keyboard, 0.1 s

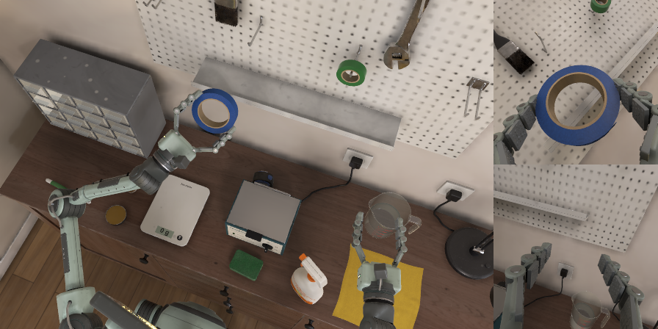R 308 1002 318, 15 9 98, 99 1 -16, 78. L -75 935 582, 72 -29 63, 66 56 -49, 107. Camera 1442, 0 91 42, 100 0 0

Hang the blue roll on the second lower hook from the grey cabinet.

L> d10 r23 i3 e1 x13
